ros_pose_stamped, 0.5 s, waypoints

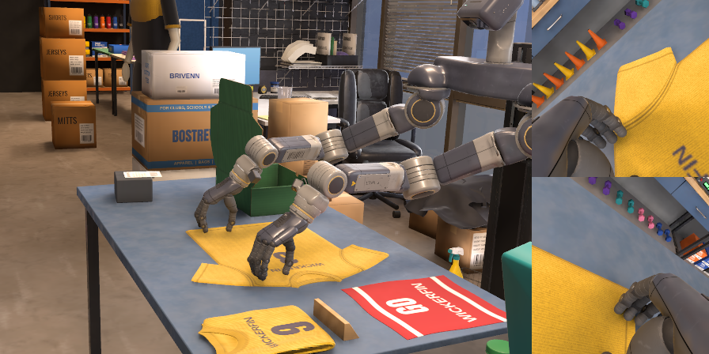R 652 -318 821, -2 -6 -100, 96 -29 0, 46, tips 15 16 124, 21 78 125, 4 77 125, -12 78 122, -28 80 109. L 653 37 828, 0 0 -100, -100 9 0, 47, tips 15 -16 124, 21 -78 126, 4 -78 125, -12 -78 122, -27 -80 109. Base. Camera 1274 1330 1385, -41 -88 -23, -91 41 3
right_pose: {position: {x: 0.6518, y: -0.3182, z: 0.8206}, orientation: {x: 0.803, y: 0.594, z: -0.027, w: 0.020}}
right_gripper: {position: 0.0464}
right_thumb: {thumb_x: 0.0152, thumb_y: 0.0161, thumb_z: 0.1241}
right_index: {index_x: 0.0209, index_y: 0.0776, index_z: 0.1254}
right_middle: {middle_x: 0.0041, middle_y: 0.0774, middle_z: 0.1251}
right_ring: {ring_x: -0.0124, ring_y: 0.0783, ring_z: 0.1217}
right_little: {little_x: -0.0276, little_y: 0.0800, little_z: 0.1095}
left_pose: {position: {x: 0.6530, y: 0.0369, z: 0.8280}, orientation: {x: 0.674, y: -0.739, z: 0.001, w: 0.001}}
left_gripper: {position: 0.0469}
left_thumb: {thumb_x: 0.0151, thumb_y: -0.0157, thumb_z: 0.1245}
left_index: {index_x: 0.0209, index_y: -0.0776, index_z: 0.1257}
left_middle: {middle_x: 0.0042, middle_y: -0.0776, middle_z: 0.1254}
left_ring: {ring_x: -0.0124, ring_y: -0.0781, ring_z: 0.1217}
left_little: {little_x: -0.0275, little_y: -0.0804, little_z: 0.1094}
base: {forward: 0.0000, left: 0.0000, turn_left: 0.000}

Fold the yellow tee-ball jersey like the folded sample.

right_pose: {position: {x: 0.6521, y: -0.3184, z: 0.8168}, orientation: {x: 0.803, y: 0.594, z: -0.027, w: 0.020}}
right_gripper: {position: 0.0463}
right_thumb: {thumb_x: 0.0146, thumb_y: 0.0157, thumb_z: 0.1238}
right_index: {index_x: 0.0209, index_y: 0.0773, index_z: 0.1252}
right_middle: {middle_x: 0.0041, middle_y: 0.0773, middle_z: 0.1249}
right_ring: {ring_x: -0.0124, ring_y: 0.0781, ring_z: 0.1217}
right_little: {little_x: -0.0276, little_y: 0.0799, little_z: 0.1094}
left_pose: {position: {x: 0.6532, y: 0.0373, z: 0.8243}, orientation: {x: 0.674, y: -0.739, z: 0.001, w: 0.001}}
left_thumb: {thumb_x: 0.0152, thumb_y: -0.0154, thumb_z: 0.1245}
left_index: {index_x: 0.0209, index_y: -0.0778, index_z: 0.1257}
left_middle: {middle_x: 0.0041, middle_y: -0.0775, middle_z: 0.1254}
left_ring: {ring_x: -0.0124, ring_y: -0.0780, ring_z: 0.1216}
base: {forward: 0.0000, left: -0.0001, turn_left: 0.000}
